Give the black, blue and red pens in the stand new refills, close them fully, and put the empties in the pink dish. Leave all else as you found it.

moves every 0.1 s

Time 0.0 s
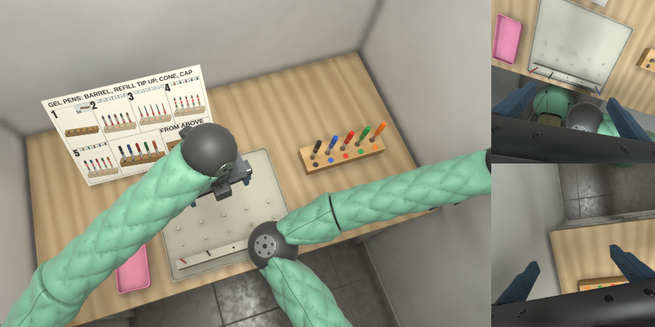C568 R625717310500600500408500461110e516712278 L485688306500600500592500539110e398677227

R499498498 L499499498
R500496498 L500497498
R500492499e499498499 L500492498e502498502
R500486499e498492499 L500486499e502491502
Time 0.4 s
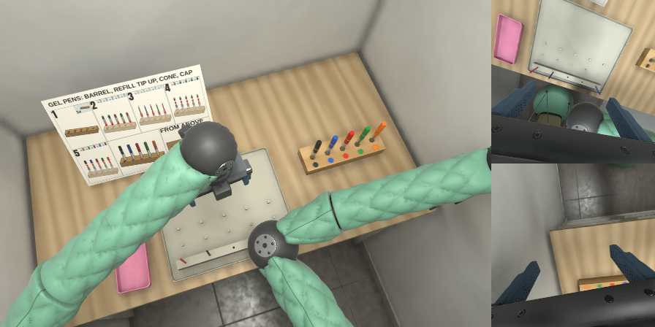C568 R625715310500600500408500461110e516711279 L485686306500600500592500538110e398676227

R500481498e498487498 L500481498e502486502
R500476498e498483499 L500477498e503484503
R500472499e499480499 L499472498e503481503
R499474499e499481499 L499474498e503481503
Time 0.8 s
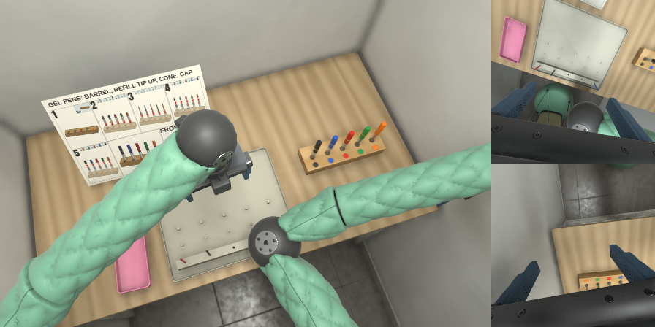C568 R625705310500600500408500461110e516702279 L485676306500600500592500538110e399668227

R499475499e498481499 L500475499e502480502
R499476498e498482498 L500476499e503481502
R500478498e498484499 L499478498e502484503
R500476498e499483499 L499477498e502483503
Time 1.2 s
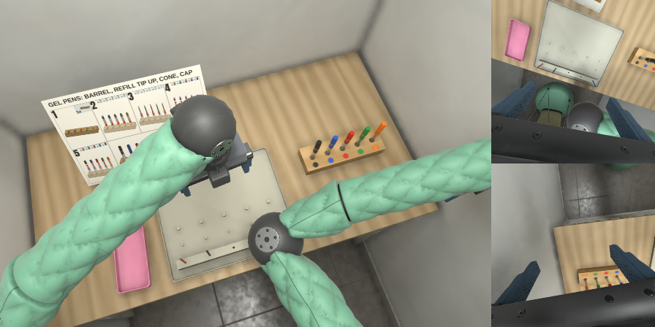C568 R625696310500600500408500461110e516693279 L485667306500600500592500538110e399658227

R500475499e499481499 L500476498e502481502
R500476498e498482498 L500476498e503482502
R499479498e498484498 L499479498e502485503
R499478499e498484498 L499478499e502484503
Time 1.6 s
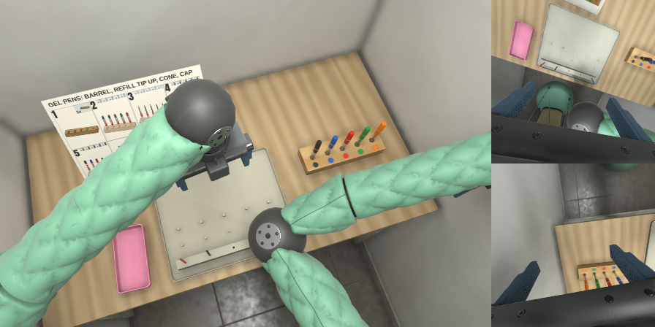C568 R625687310500600500408500461110e516683279 L485657306500600500592500538110e399649227

R499476499e498481499 L500477499e502481502
R500478498e498484499 L500479498e502483502
R500478498e499485499 L500479498e502485503
R500476498e499482499 L499476498e503483503
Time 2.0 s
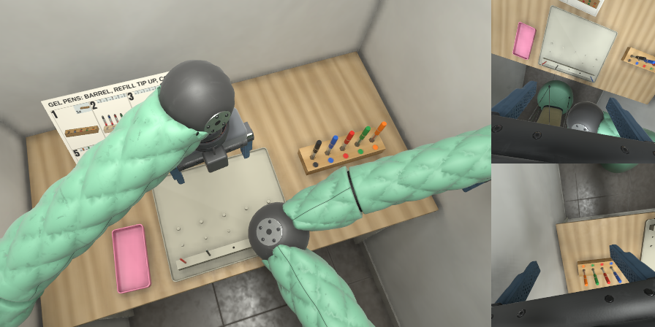C568 R625677310500600500408500461110e516674279 L485648306500600500592500538110e399640227

R500479498e498484498 L500479498e502484502
R499483498e497487498 L499483498e501486502
R499489498e497493498 L499489498e501492502
hold
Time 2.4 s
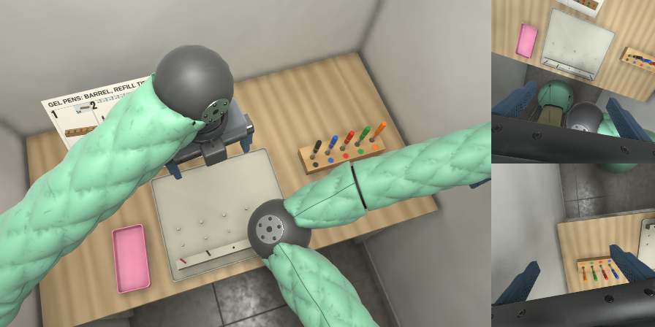C568 R625672310500600500408500461110e515667278 L485643306500600500592500538110e398632227

hold
Re496497498 L500504503500501500460e502497501
R500497499e494492497 L499511507500503500460e500489498
Re495495497 L498521513501504500460e501483497
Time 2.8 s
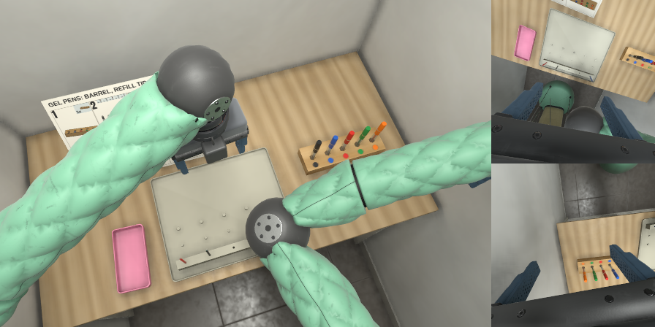C568 R625672310500600500408500461110e515665278 L485647309500600500593500536080e398629226

R499496498500500500460 L497532519501506500460e504484499
R497491502500498500460e493487497 L497540523500507499460e508501506
R495485508500496500460e488468494 L498547525500508499500e510521512
R489474516500493500460e484447490 L499550524501508500500e512531515
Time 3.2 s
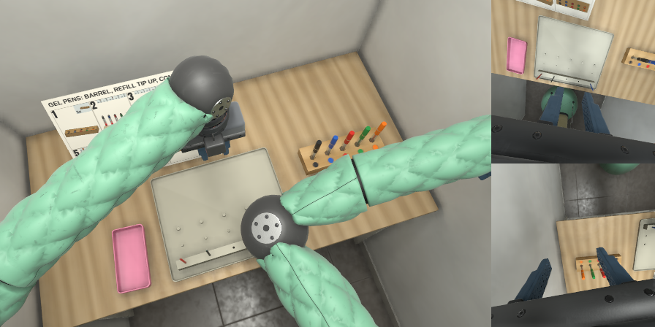C568 R624668313500600499409499458070e512656277 L485666320500600499597500525030e399628227

R485463523501489499460e485434486 L501552522501508500500e513533515
R483455526501487499460e492446489 L503551518501507500500e514531514
R483453527500486500500e498463493 L505552515501507500500
R484452529500484500500e502457492 L507555513501507500500
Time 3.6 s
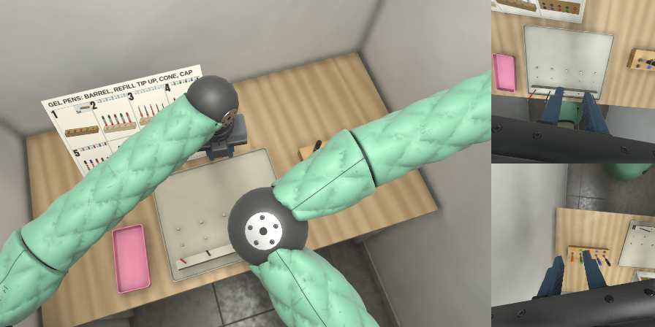C568 R616650325500600500419500441030e509632273 L486689328500600500599500515030e403640232

R484454529500483500500e504455491 L508555511501507500500
R483452529501483500500e506450488 L509556508500507500500
R484454528501482500500e510461493 L510553504500506500500
R484453527501481500500e513461493 L510550501501505500500
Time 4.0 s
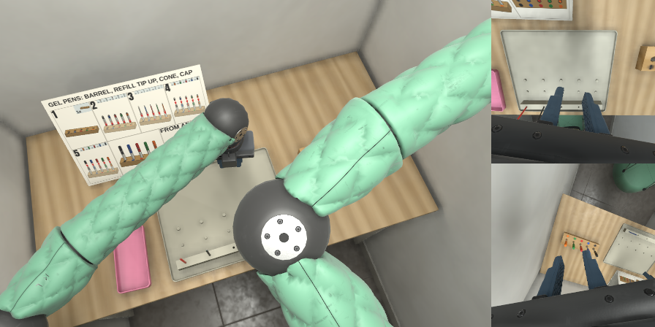C568 R610631339500600499438500421030e511610267 L491713332500600499600500505030e408652235

R486456526501480500500e517460493 L509544500501505500500
R487456524501479500500e519465495 L508531499501504500500
R488458524501478500500e523464495 L506519498
R488460523501477500500e525468497 L503508498500501500500
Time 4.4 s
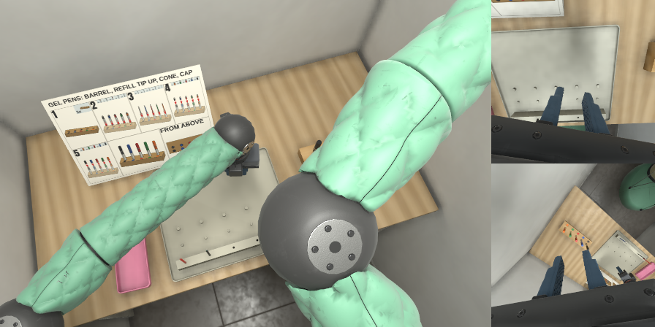C568 R605613350500600500466500406030e518591263 L494727332500600500600500501030e410660236

R489461520501475500500 L500501498
R489465518500472501500e527478501
R490469516500471501500e528474498
R492476511501472500500e522482500
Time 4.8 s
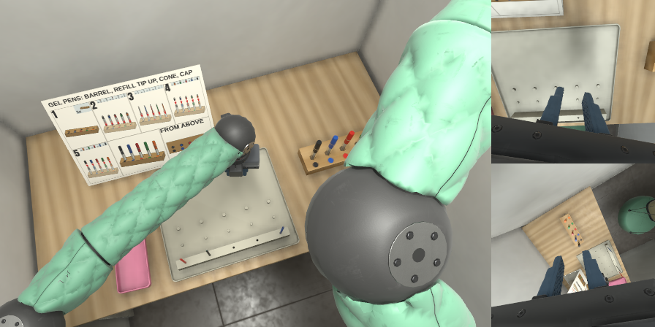C568 R601600359500600499507499400030e528578259 L494727332500600500600500500030e411660236

R492482507501473500500e516492503
R494489503501479500500
R496494500501487500500
R498497499500494500500
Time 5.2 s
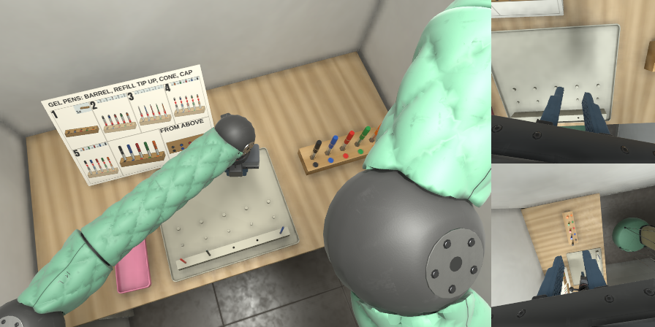C568 R599596360500600500534500406030e531574257 L494727332500600500600500500030e411660236

R499498498500498500500
hold
hold
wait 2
R499497497 L499498498
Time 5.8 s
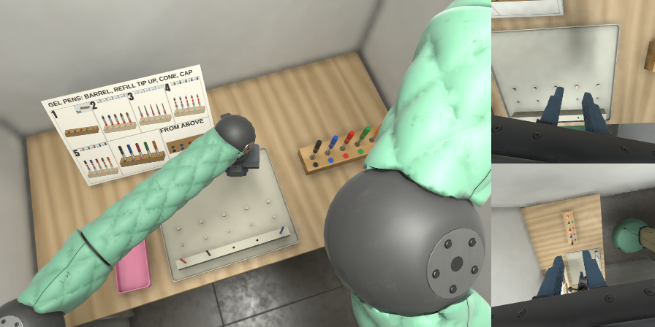C568 R599596360500600500534500406030e531573257 L494727332500600500600500500030e411660236

R499496496 L499497497
L499496497
hold
hold
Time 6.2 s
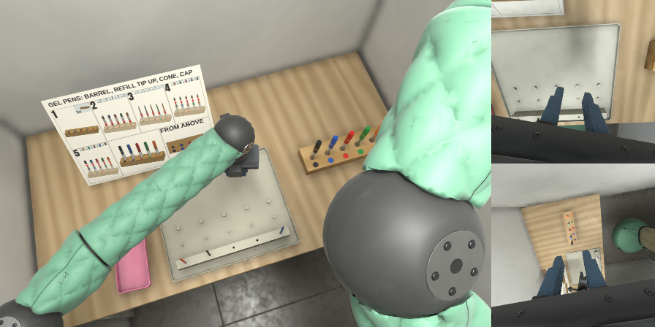C568 R599596360500600500534500406030e531573257 L493726331500600500600500500030e410660236

hold
R496505500500499501500 L506499500503501499500
R493514502500497501500 L515499502507502499500
R488528505500495502500 L526500505513503500500
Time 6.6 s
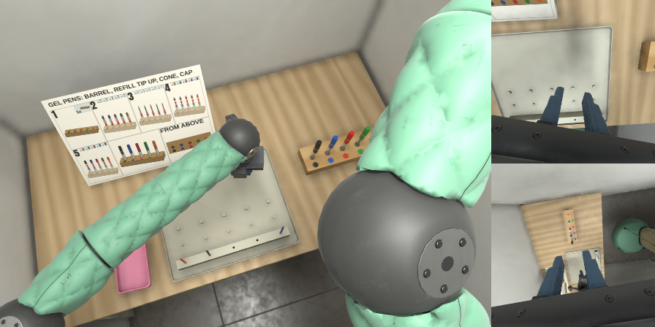C568 R597600361499600500537500407030e530574257 L498726332501600507600500498030e410661236

R485540508499494502500 L536500507517505500500
R483549511499493503500e494525515 L543500509520506499500e515506507
R482554511499492503500e495525516 L548499510523506498500e516506508
R482554509499491503500e494527516 L548498510523506498500e517509507
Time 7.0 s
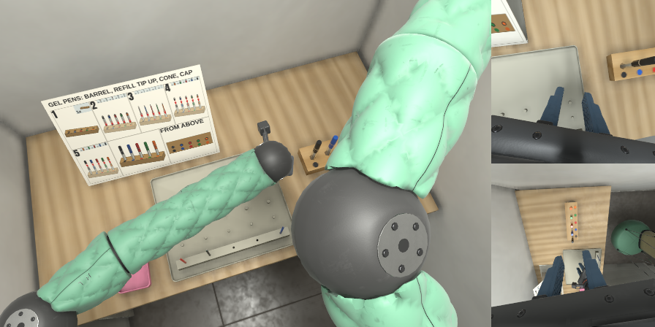C568 R590623367494600497547500412030e525581260 L517727337504593536599500490030e415661238

R483554508499491502500e495529517 L547498509523507498500e517513507
R483556508498492502500e497530518 L548498508524507497500e518516507
R484555506498492503500 L547498508524507496500e518520506
R485556505499492503500 L544497508523506495500e518524505
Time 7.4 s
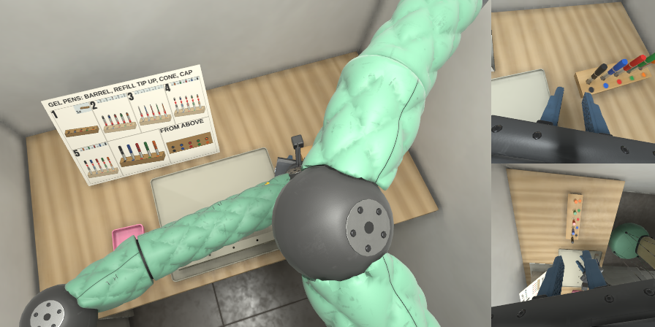C568 R583648370491599494558500418030e521590264 L537726341513575564598500480030e422665241

R485557504499492503500 L539497507521506495500e517526504
R485558503498492502500 L528498505516505496500
R485558502498492502500 L519498502511503498500
R484556501498492502500 L508498500506501499500
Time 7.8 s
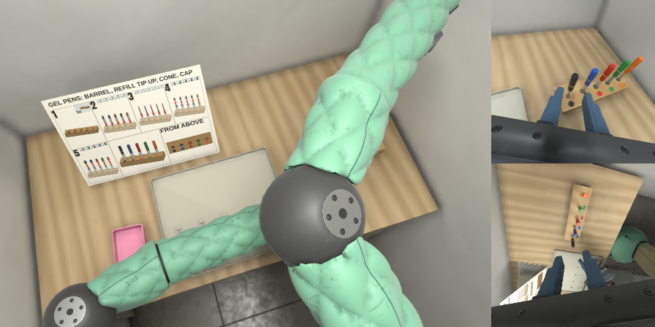C568 R577673373488599490567500426030e518601268 L549726343521560577597500474030e427673242

R484557499498492502500
R483558497499493502500
R483557496499493502500e501534514
R483556495498493502500
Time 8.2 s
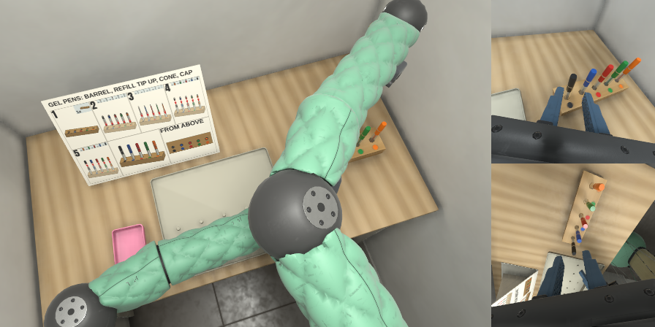C568 R570699372487598485575500434030e516613272 L549726343521559578597500474030e427674242

R484555494498493502500
R483553493498494502500
R484547493499495501500
R487534494499496501500
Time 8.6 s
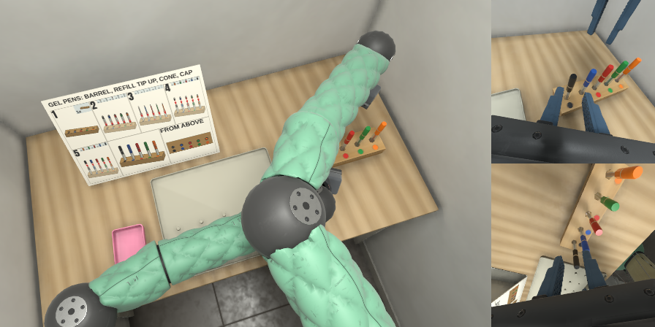C568 R563721370486597481580500440030e513624274 L549726343521559578597500474030e427674242

R492520495500497501500 L500498498
R497508497
hold
hold
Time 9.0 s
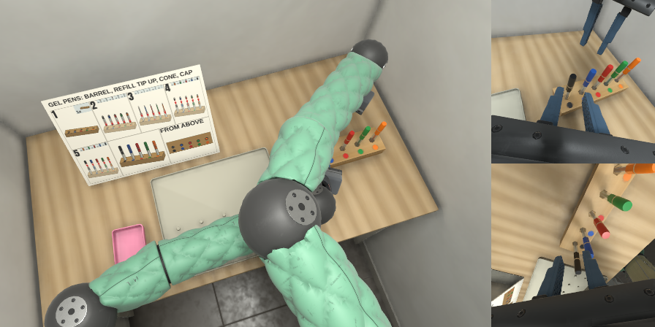C568 R562725370486597481581501442030e512627274 L549726343521559578597500474030e427674242

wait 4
R500498499
hold
R499498499
R499498499
hold
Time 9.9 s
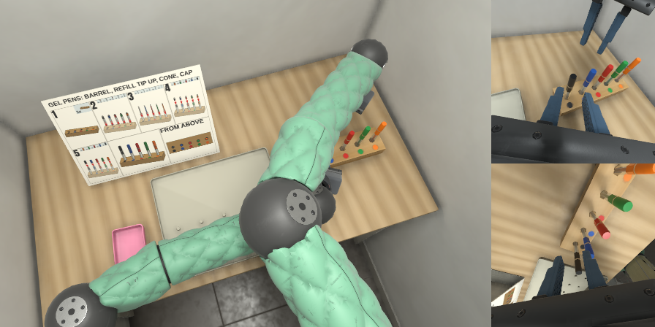C568 R562725370486597481581501442030e512628274 L549726343521559578597500474030e427674242

R497500495 L500501499501500500503
R492503490500499499500 L500507500503500499500
R488508485e494509498 L500515501505500498500e503520497
R485513481 L499525503507500498495e505529496
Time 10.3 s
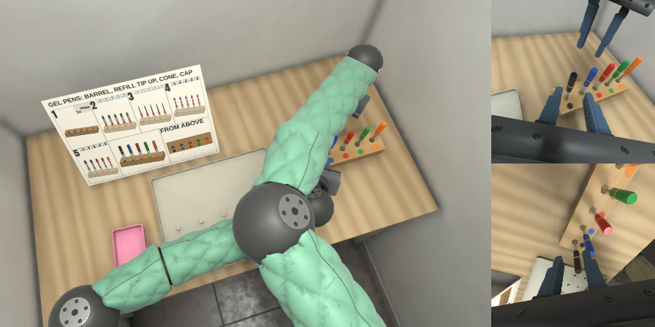C568 R559728367486597481582500443030e509628272 L549730343522556580597499474033e427678241

R485515479 L500530505508500498500e508536495
R486517479 L501533506507500498500e510539494
R488516480 L501528510506499499505e512532495
R490514483 L502519513504500499500e515522499
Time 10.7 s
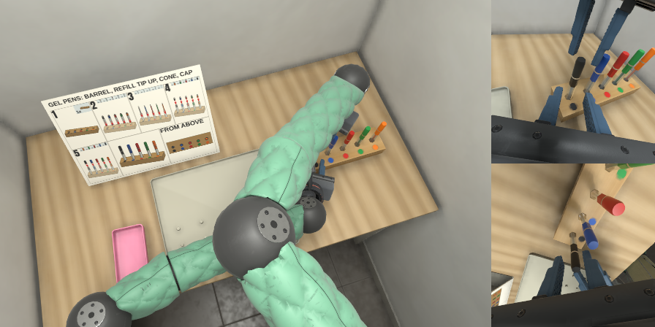C568 R553735359487597481582500443030e502629267 L549743347522547585597500475033e430692239

R493509488 L504511516502500499500e517512502
R497503494 L506506519501500500500e521506505
L505502520e521502506
R499498498 L504501517e518502505
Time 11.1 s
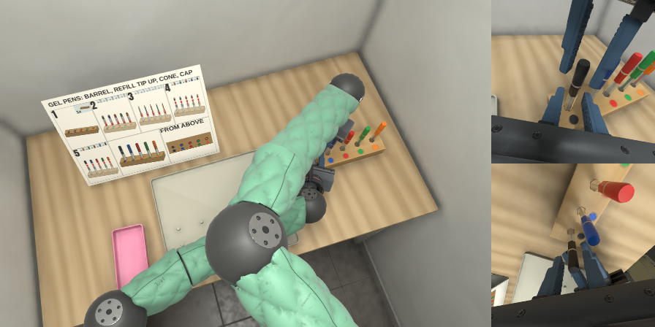C568 R551738356486597481582500443030e500630266 L552748356523546586597500475028e436694240

L502499511e513502503
L500498504e509502502
hold
hold
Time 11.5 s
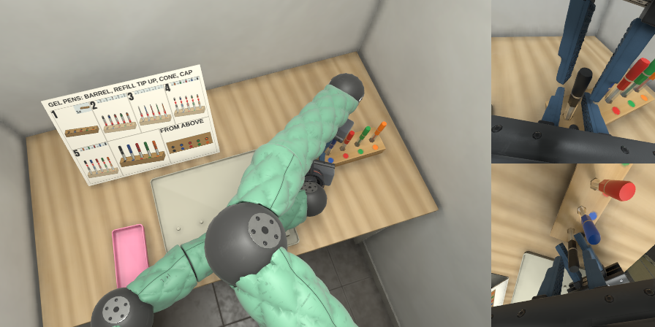C568 R551738356487597481582500443030e500630266 L552748359523546586597500475028e439694241

R500498499500500500470 L500498498500500500481
hold
hold
hold
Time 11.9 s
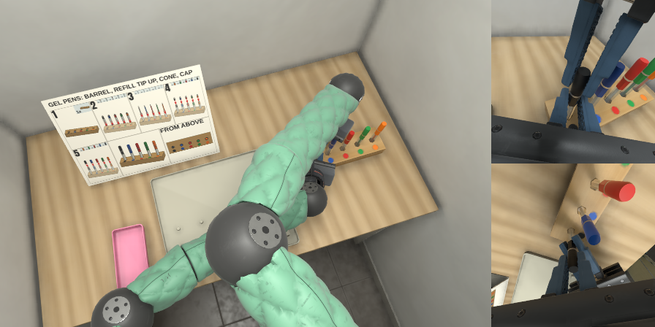C568 R551738356486597481582500443015e500630266 L553748359523546586597500475015e439694241

L499498499
hold
R500495498
R500490498
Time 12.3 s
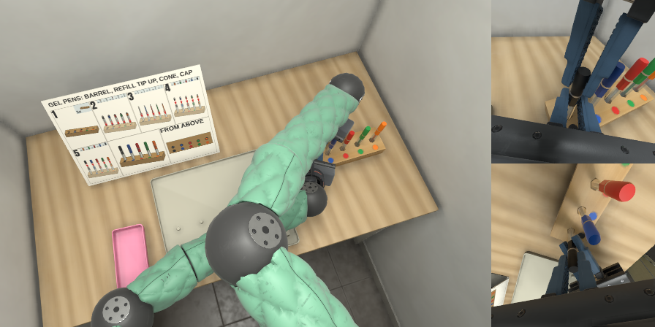C568 R551738356486597481582500443014e500630266 L553748359523546586597500474015e439694241

R500485498
R500483499
R499487499
R499493499
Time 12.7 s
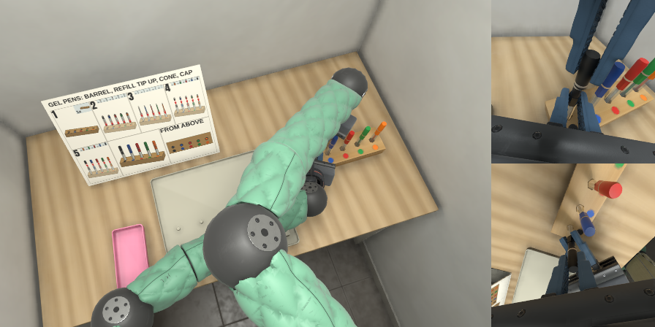C568 R551732356487597481582500443014e500627265 L552748359523546586597500475015e439694241

hold
hold
R499490498
R499481499
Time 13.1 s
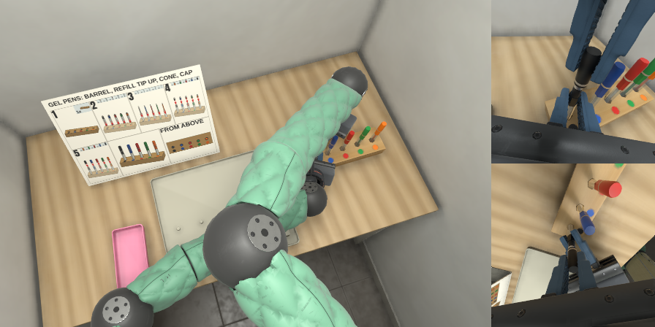C568 R551731356486597481582500443014e500627264 L552748359523546586597500474015e439694241

R498477503
R497479509
R495487520
R494499529
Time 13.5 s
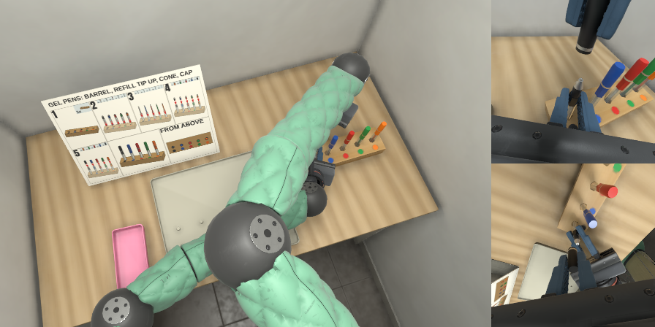C568 R550723361487597481582500443014e501624265 L552748359523546586597500475015e439694241

R494518532
R497533530
R500547525
R503555519e530547527
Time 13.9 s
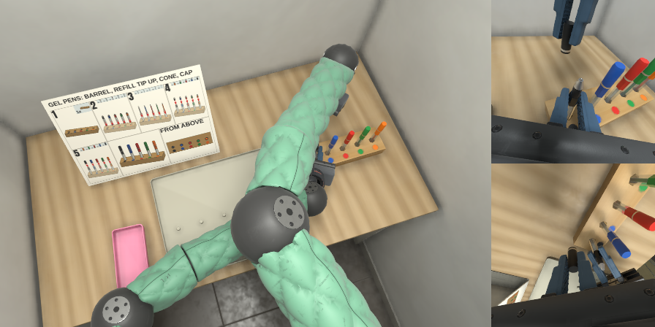C568 R549737374487597480582499443014e510636274 L552748359523546586597500474015e439694241

R505554512
R507550508
R504539503
R501529500
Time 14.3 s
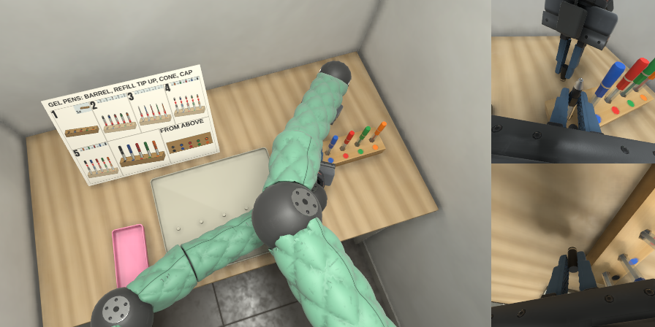C568 R551758379486597480582500443014e517650280 L552748359523546586597500474015e439694241

R500518499
R500512498
R500504498
hold
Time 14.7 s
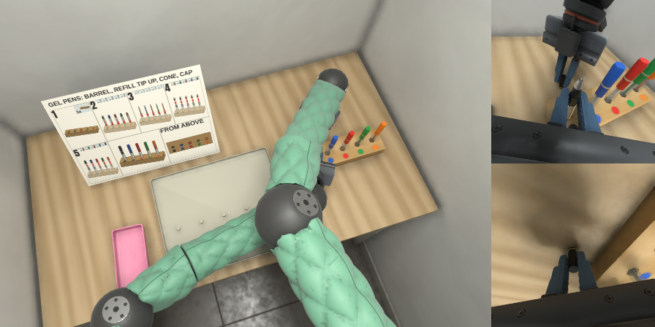C568 R551765379486597481582500443014e518654281 L552748359523546586597500474015e439694241

hold
R500498499500500500514 L499498499501500500514
R500498499500500500511
hold
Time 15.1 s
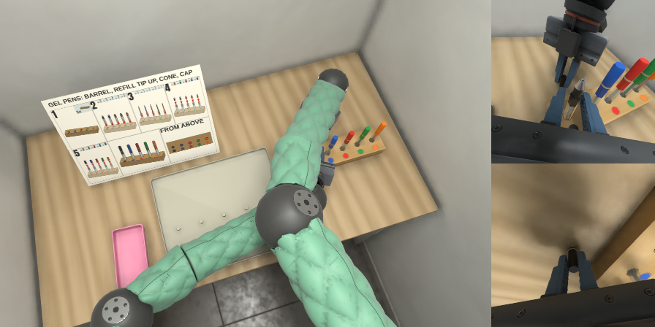C568 R552765379486597481582500443025e519654281 L552748359523545586597500474029e438694241

hold
hold
hold
R499494498 L499497495
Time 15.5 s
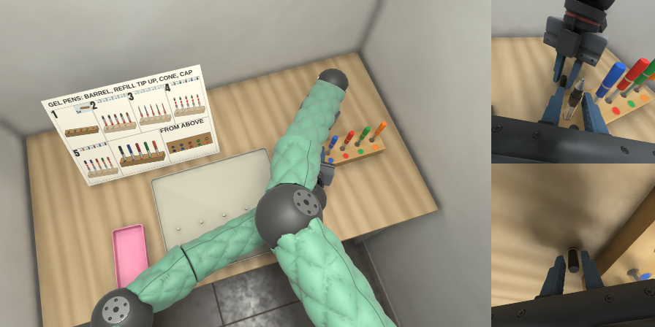C568 R551765379486597481582500443025e519654281 L552748359523545586597500474029e438694241

R499486498 L498496488
R500477499 L496495481
R501470499 L494495475e488502496
R505465500500500500504 L497495476
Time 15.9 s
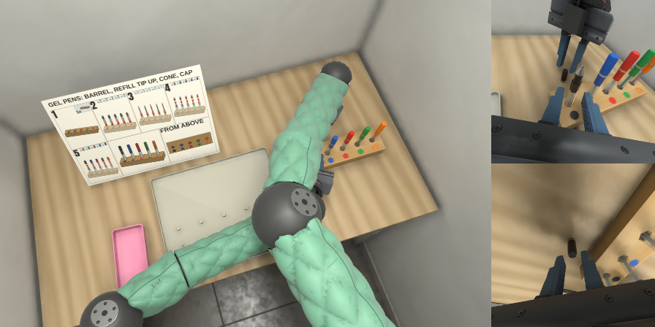C568 R552755379486597481582500443025e517649280 L550747351523545586597500475029e433694239

R513462503 L503495483
R524459504 L512497493
R533454502e523483512 L521498501
R535452496 L524499505
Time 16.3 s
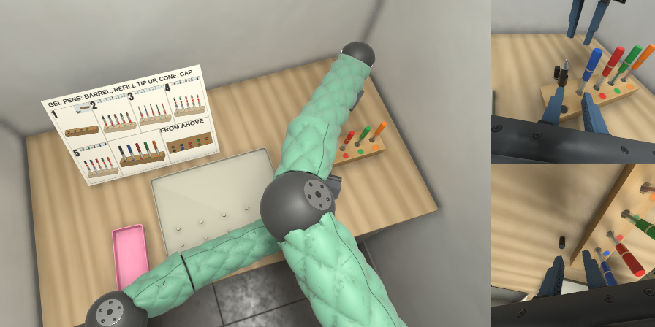C568 R563737380486597481582500442029e521639281 L557746349523545586597500474029e436695240

R532455487 L520498505e524500507
R524462482 L512497502e517500505
R515475484 L504496499
R507486489
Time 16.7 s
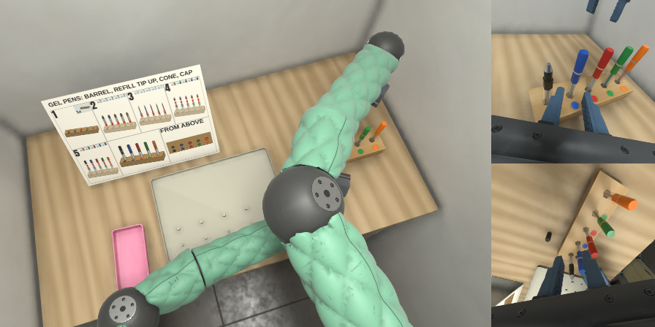C568 R573724374486597481582500442029e520628279 L561746350523545586597500475029e441695241

hold
R501498498
hold
R500498498
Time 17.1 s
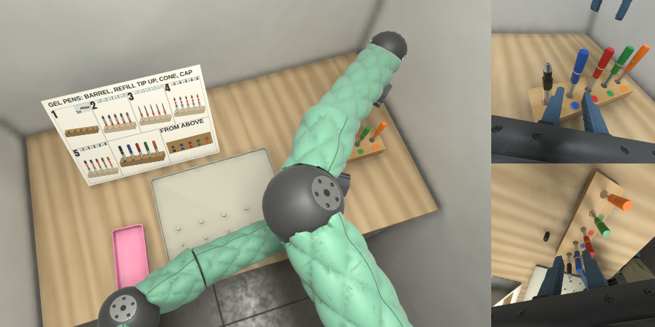C568 R573724374486597481582500442029e521628279 L561746351523545586597500474029e441695241

hold
hold
R498497498
L499498499
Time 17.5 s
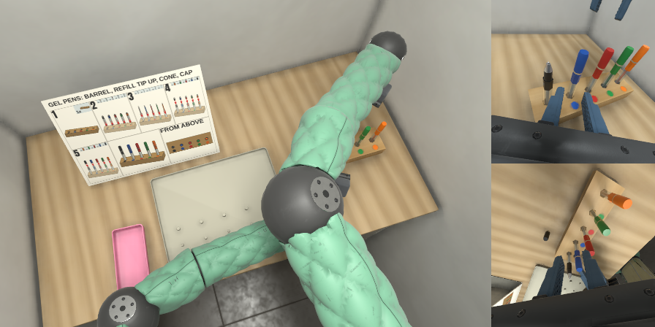C568 R573724373486597481582500443029e520628279 L561746350523545586597500475029e441695241

R499498498
hold
hold
R496504493 L502499505
R492510486 L503500512
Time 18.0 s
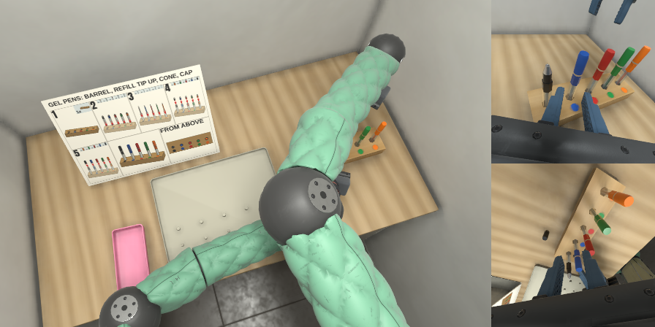C568 R572725372486597481582500443029e519628278 L562746352523545586597500474029e442695241

R489515482 L505502518
R487516480 L505502520
R486518479 L505501518e523499505
R486517479 L503500515
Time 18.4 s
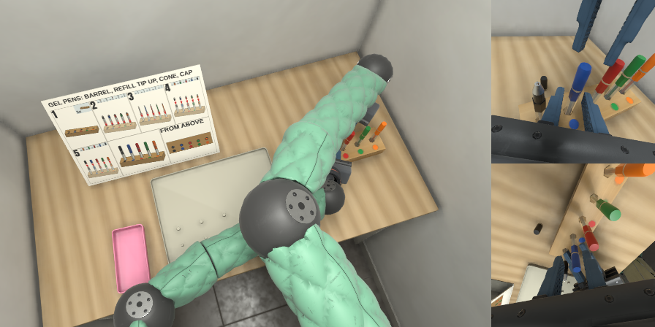C568 R566733364486597481582500443029e512630274 L564747361523545586597500474029e449695243

R488515481 L502499508
R490512484
R494505490
hold
